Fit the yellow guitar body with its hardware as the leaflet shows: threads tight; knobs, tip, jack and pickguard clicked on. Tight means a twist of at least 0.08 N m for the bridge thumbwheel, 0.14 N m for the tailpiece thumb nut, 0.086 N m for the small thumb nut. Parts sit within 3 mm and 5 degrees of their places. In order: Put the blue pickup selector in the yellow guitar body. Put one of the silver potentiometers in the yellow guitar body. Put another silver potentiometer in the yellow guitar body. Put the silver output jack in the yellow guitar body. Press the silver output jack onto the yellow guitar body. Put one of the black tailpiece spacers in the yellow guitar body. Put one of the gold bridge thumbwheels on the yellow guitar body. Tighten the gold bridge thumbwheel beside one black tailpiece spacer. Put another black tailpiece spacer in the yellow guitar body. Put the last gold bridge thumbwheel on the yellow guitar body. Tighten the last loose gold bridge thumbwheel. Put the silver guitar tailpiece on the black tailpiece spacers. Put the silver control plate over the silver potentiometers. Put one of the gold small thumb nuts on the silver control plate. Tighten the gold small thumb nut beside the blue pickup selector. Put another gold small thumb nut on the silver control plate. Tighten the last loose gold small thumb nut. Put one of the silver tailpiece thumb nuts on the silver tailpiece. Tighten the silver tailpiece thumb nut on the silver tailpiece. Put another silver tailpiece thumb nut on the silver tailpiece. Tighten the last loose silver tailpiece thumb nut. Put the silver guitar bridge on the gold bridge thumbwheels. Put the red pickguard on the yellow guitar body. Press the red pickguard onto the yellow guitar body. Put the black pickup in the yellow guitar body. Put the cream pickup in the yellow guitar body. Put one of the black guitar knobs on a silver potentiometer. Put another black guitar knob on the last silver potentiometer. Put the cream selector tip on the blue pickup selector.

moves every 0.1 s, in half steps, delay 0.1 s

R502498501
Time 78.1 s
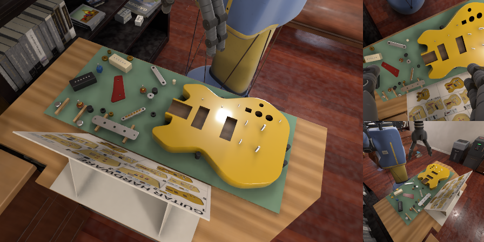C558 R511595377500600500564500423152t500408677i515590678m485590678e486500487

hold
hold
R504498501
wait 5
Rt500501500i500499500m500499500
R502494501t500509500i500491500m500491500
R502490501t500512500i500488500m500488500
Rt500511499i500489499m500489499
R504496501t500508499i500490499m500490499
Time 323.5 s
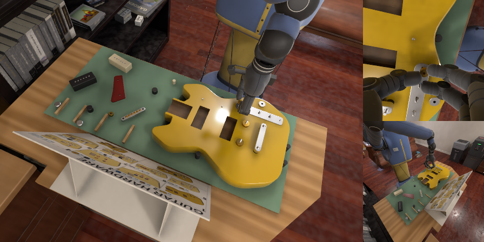C558 R561660369500600506527494596002t500486660i515514661m485507658e488537437

R502504501491500501500
R504506501487500502500
R504506501
R504506499
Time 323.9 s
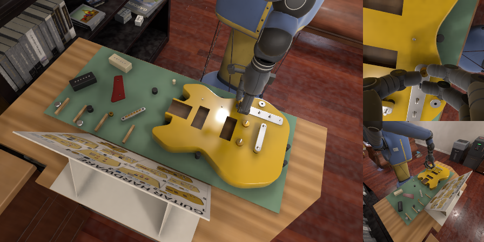C558 R561661369499600501527499596002t500486660i515514661m485507658e487537438

R503508499
R502508501
R502506501
R502504501
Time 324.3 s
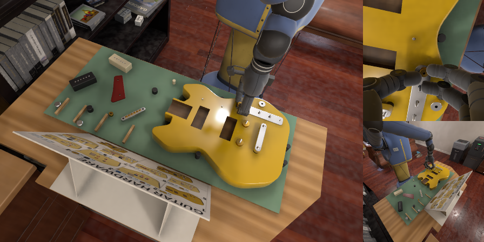C558 R561663368499600500527500596003t500485660i515514661m485507658e486538438

R502498501
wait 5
Rt500503498i500495498
R504498501500498500500t500501500i500499500
Rt500499500i500501500m500501500
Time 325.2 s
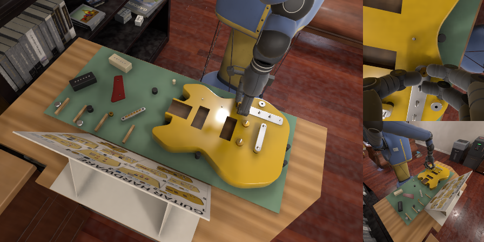C558 R561663368499600500527500596003t500485660i515514661m485507658e486538438

R502498501500500500500t500497500i500503500m500503500
Rt500496500i500505500m500505500
R502496501t500494500i500506500m500509501
Rt500496499i500503499m500509501
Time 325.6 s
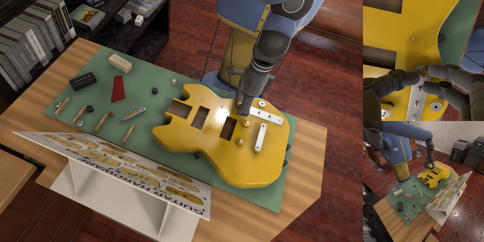C558 R561663368499600500527500596010t500482660i515518661m485510658e486538438

Rt500498499
R504494501t500500499m500503501
R504490501m500502501
R502486501
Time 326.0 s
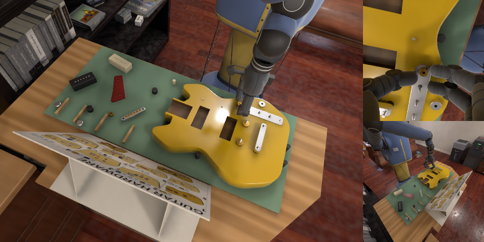C558 R561662369499600500527500596017t500479659i515519660m485518659e486538438

R503486499500496500500
R501486498500472500500
R498488499502444501500
R496490501502426501500
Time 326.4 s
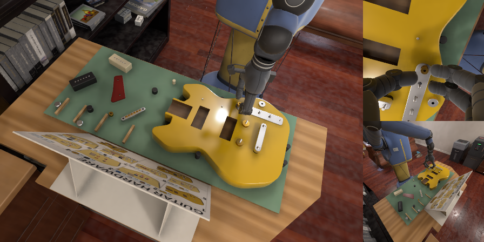C558 R561659368499600500513500599017t500479659i515519660m485519660e486536439

R494494498502418501500e516472510
R494498498501414498500
R494500498501416498500
R494504500500418500500e516478508
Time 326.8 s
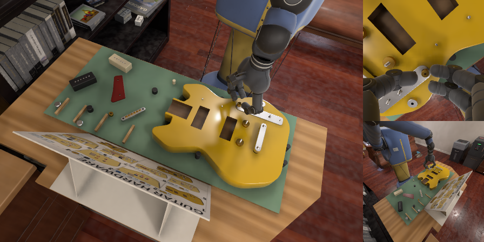C558 R559659368500600501455499589017t500479659i515520660m485519660e489530441

R498506499500428500500
R502504501500454500500
hold
hold
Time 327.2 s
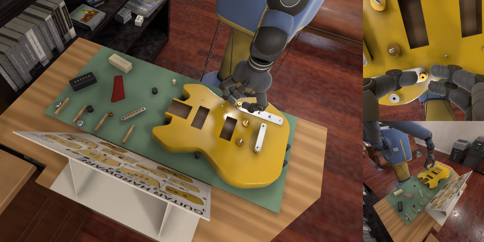C558 R558660368499600501422499563017t500479659i515520660m485519660e492526443

R502498501
hold
R502502501t500502499i500498499m500499499
R503506499t500502500i500498500m500499500
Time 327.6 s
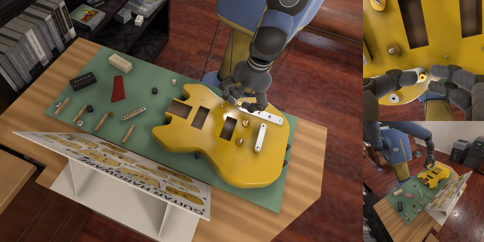C558 R558660368500600500422499563017t500479659i515519660m485519660e492526443

R503510499t500502499
R502510501t500503498i500498499m500497499
R502510501498500499500t500500501i500499500m500499500
R502506501t500499501
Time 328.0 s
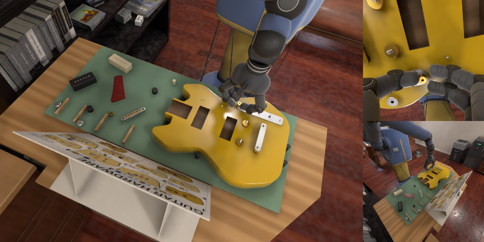C558 R558662368500600501422499563013t500482657i515518660m485518660e492528442

R502502501i500501501m500501501
R504500501
hold
hold
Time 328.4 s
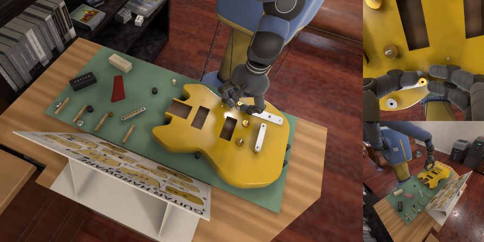C558 R558663368500600500422500563014t500481658i515518660m485517660e491529442

Rt500504500i500496500m500496500
R502498501500502500500t500505500i500495500m500495500
Rt500505500i500495500m500495500
Rt500499500i500495500m500498500
R502498501502502501500i500495500m500500499
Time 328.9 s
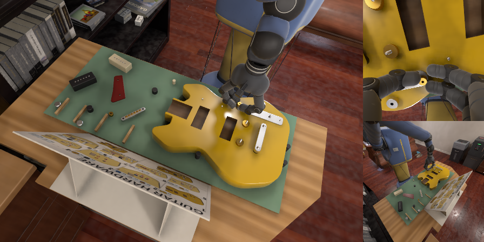C558 R558663367500600500423500564007t500484659i515513660m485514661e491529442

R502498501502504501500i500495500
R502498501499514502500t500503499i500500499m500498499
R501498503499528502500t500506498i500499498m500496499
R501498504500556500500t500508496i500497497m500493497
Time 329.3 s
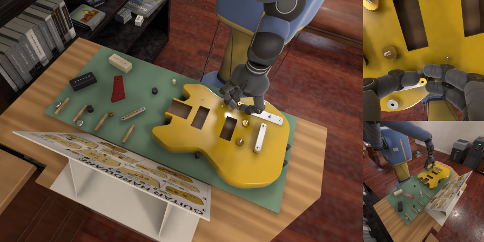C558 R558663368500600500426500567006t500483659i515509660m485514660e491529441

R500500506500584500500e472530494
R500500506500598500500t500508496i500497499m500492497
R502500507500600500500
R504500508500602500500e475534493
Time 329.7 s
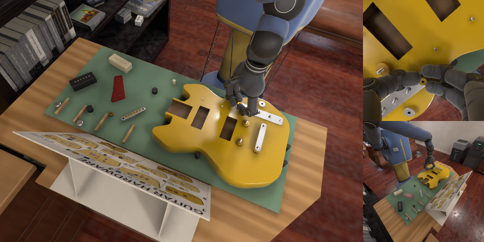C558 R558663368500600500470500595003t500484659i515506657m485514660e487534441

R504500508499602502500
R506500508499602502500
R506500506500600500500e482536491
R507500505500598500500e484532490
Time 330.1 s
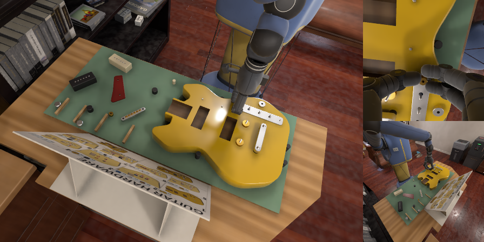C558 R558663370499600500543500590002t500485659i515505657m485514661e482541439

R509500505500600500500e487532489
R509500503500594500500e489532490
R506500502500560500500
hold
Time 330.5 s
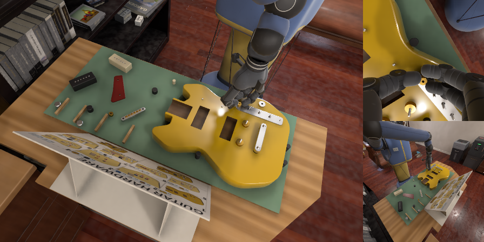C558 R559663371500600500592500540002t500485659i515505657m485514661e479547438

hold
hold
R504500499t500503498m500495498e507492498
R504500499500490500500t500500501m500499500e512482502
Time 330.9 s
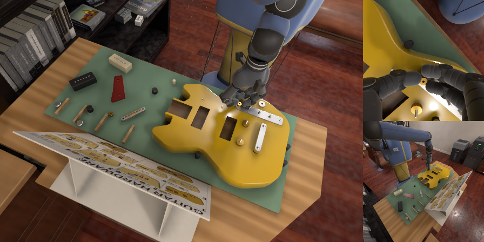C558 R559663371500600500595500531002t500485659i515505657m485514661e478548438

R503500499500456500500t500498500i500502500m500501500e513476505
R499498497500422500500t500497500i500503500m500503500
R498498495500404500500t500496500i500505500m500505500
R498498495499400502500t500496500i500508501e520472505
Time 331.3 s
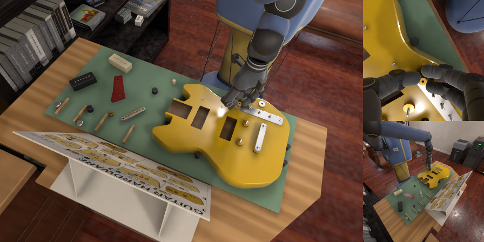C558 R559663371500600500582500557005t500483659i515507657m485515661e481542439

R499496496499398502500t500498500i500508502m500501500
R501496496500398500500t500500499i500506502e521468507
R500498494500400500500i500504501m500499499
R500500494500398500500i500502501
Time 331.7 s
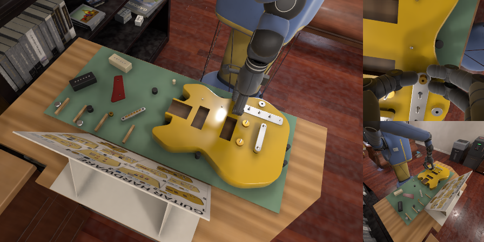C558 R558663369500600500523500597014t500480659i515515659m485518661e485536440

R502500494500398500500e527472503
R505500493500398500500i500501501
R506498494500400500500
R507500498500418500500
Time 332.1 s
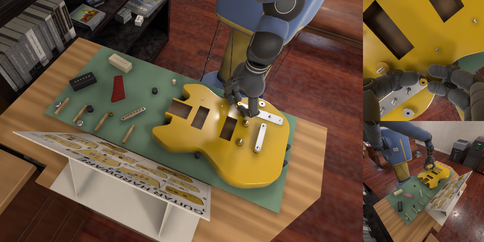C558 R558664368500600500451500587014t500480659i515517660m485518660e491529441

R504498499500456500500
hold
hold
Rt500504500i500496500m500497500
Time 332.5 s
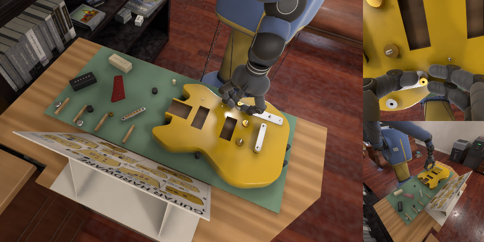C558 R558664367500600501422499562014t500480659i515517660m485518660e494526442

R502498501498502499500t500505500i500495500m500495500
Rt500505500i500495500
R501498503t500504500i500495500m500499500
R503498503500502500500t500499500i500495500m500501500
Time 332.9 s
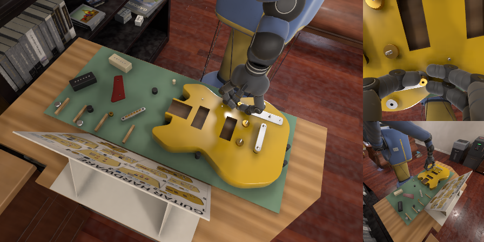C558 R558664367500600500422500563007t500484659i515513660m485515660e493526442

R501500503500504500500t500500499i500498500m500499500
R501500504500514500500t500503498i500499499m500497499e498502499
R501498504500528500500t500506497i500498498m500494498
R501498504500558500500t500508496i500496497m500494497
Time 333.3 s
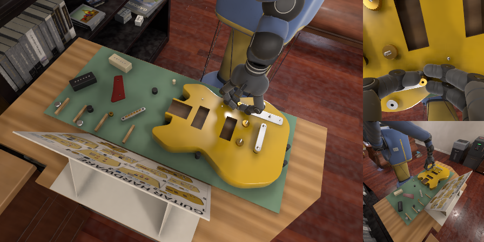C558 R558664368500600500425501566005t500484659i515509660m485514660e493526442

R500498506500584500500
R499498508500598500500t500508496m500494497
R501498509500602500500e473534493
R501498509500604500500i500499500e477532494
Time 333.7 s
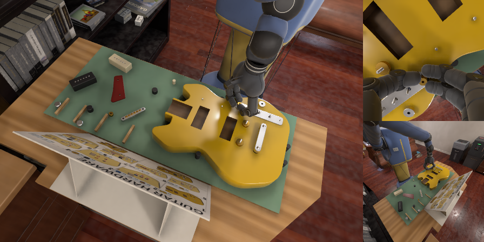C558 R558664368500600499469501595003t500485659i515506657m485514660e488532442

R503498510500604500500e477534492
R506498508500602500500e478536490
R506498508500602500500e481536489
R508498507500602500500e482536490
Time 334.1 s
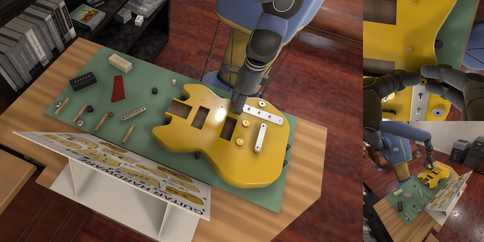C558 R558664370500600499542501591002t500485659i515505657m485514660e483538441

R508498507500602500500e484534490
R509498505501596498500e484534490
R508498503501562498500
Rt500508496i500499500m500492497
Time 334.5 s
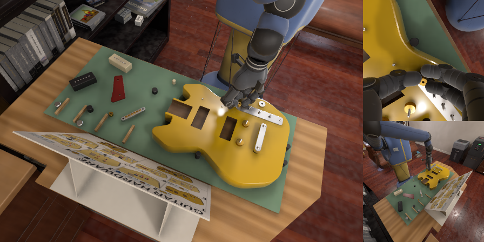C558 R558664371500600499588501548002t500485659i515505657m485514661e480544439

hold
hold
Rt500504498m500496498
R504498501501490503500t500500499i500501500m500500499
R502498501501458503500t500498500i500502500m500502500
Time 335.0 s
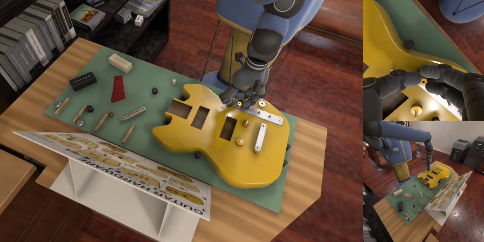C558 R559664371500600499595500531001t500486659i515504657m485514661e479545439

R501496498499422502500t500497500i500504500m500503500
R499496497500404500500t500496500i500505500m500504500e514472507
R499496496502400501500t500496500i500509501
R500496494502400501500i500509502m500501500
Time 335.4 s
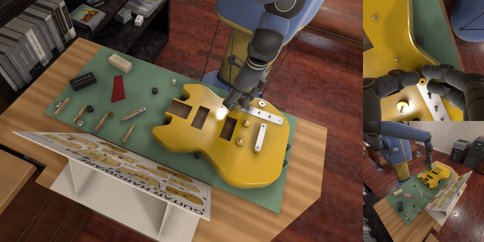C558 R558664371500600500570500571008t500482659i515508657m485517661e482541439

R500498494500400500500t500500499e521472505
R500498494500400500500m500499499
R502498494500398500500i500502501
R504498495500400500500e526470505
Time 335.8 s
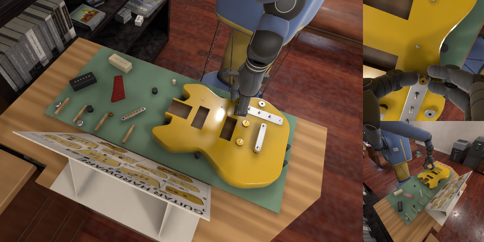C558 R558664369500600500504500600014t500480658i515516659m485518661e487534441

R504498495500398500500
R506498496500400500500
R506500496500416500500
R503498497500456500500
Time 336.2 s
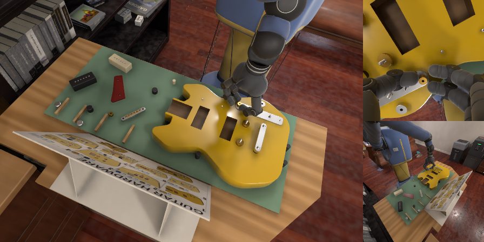C558 R558664368499600501436499577014t500481658i515517660m485518660e493528442

R502498501498488499500
hold
hold
Rt500505500i500496500m500495500
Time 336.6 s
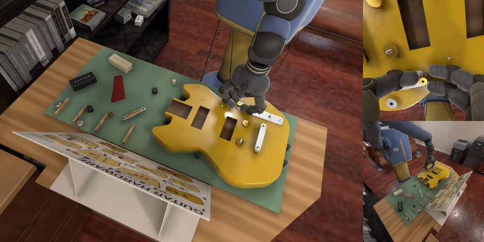C558 R558664368500600500422500562014t500481658i515517660m485518660e494526442

R504498501500502500500
Ri500495500m500495500
R501498503500502500500t500498500i500495500m500501500
R501498503500502500500i500495500m500501500
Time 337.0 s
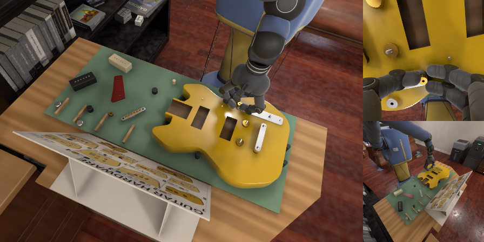C558 R559664368500600500423500563007t500484659i515513660m485514660e493526442

R501498503500504500500i500495500
R501498503500514500500t500502499i500500499m500498499
R501498503500528500500t500505498i500499499m500496498e495508496
R501500504500556500500t500508497i500498498m500494498
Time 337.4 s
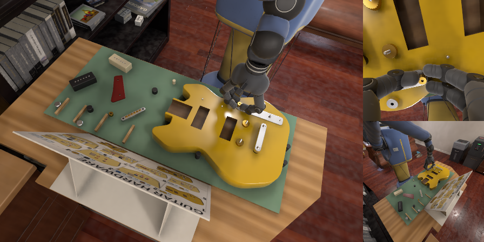C558 R558664368500600500426500567007t500482658i515508660m485515660e492527442

R500498506500584500500t500508496i500497498m500495498
R500500506500598500500i500497499m500494498
R499500508500600500500t500508496e475534491
R501500509500602500500e477532494
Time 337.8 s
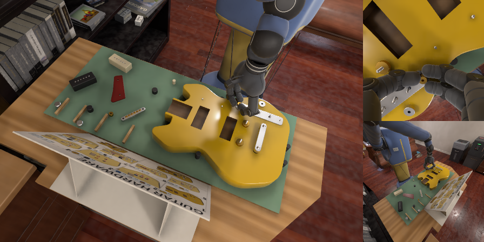C558 R558664369500600500470500596003t500484658i515506658m485513660e488532441

R501500509500602500500e475536491
R503500510500600500500e475538491
R503500510500600500500e480536491
R505500510500602500500e482536491
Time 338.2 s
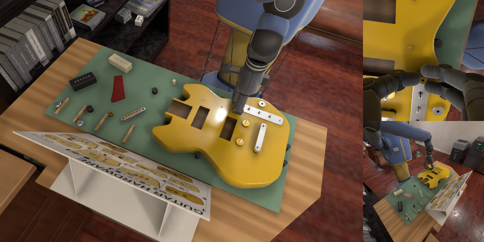C558 R558663370500600499542501591002t500484658i515505658m485513660e483538440

R506500508500602500500e482536490
R507500509500594500500e485534488
R506500508502560501500e493522491
hold
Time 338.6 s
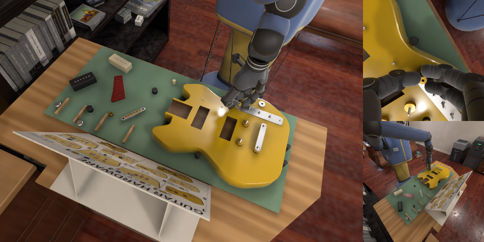C558 R559663370500600499591500540002t500484659i515505658m485513660e480544439

hold
hold
R502500505500498500500t500504498m500496498
R503500503500490500500t500501500m500499500
R499500502500454500500t500498500i500502500m500502500
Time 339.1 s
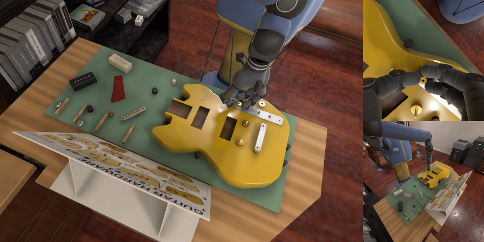C558 R559663370500600500595500531002t500484659i515505658m485513660e480545438

R497500501500418500500t500497500i500503500m500503500e508480507
R498498499500400500500t500496500i500505500m500504500
R499498496500398500500t500496500m500504500
R498496495500398500500i500503500m500502500e519470507
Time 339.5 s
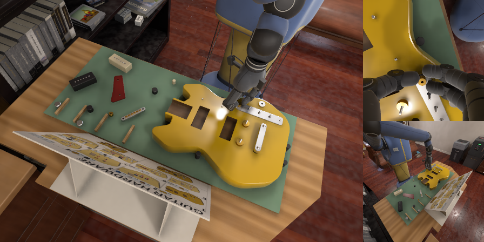C558 R558664371500600500570500572008t500481659i515508658m485516660e481541440

R499498496500398500500t500501500i500507501
R502496494498398499500i500507502
R502500494500400500500e524470504
R502500494499398502500
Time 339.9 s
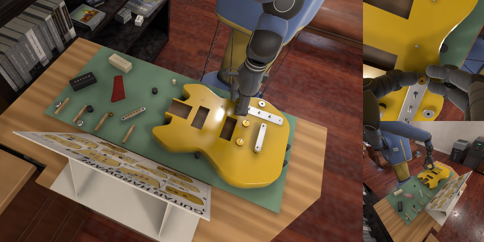C558 R558664369500600500502500600013t500480659i515515659m485518660e485535441

R506500494499400502500
R506500494498400499500
R506498496500420500500e522478504
R502498501500458500500
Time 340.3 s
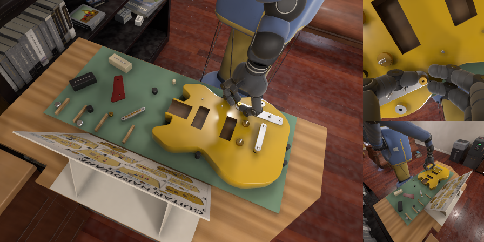C558 R558664368500600500435500576014t500481659i515517660m485518660e492528442

hold
hold
hold
Rt500506500i500496501m500494500
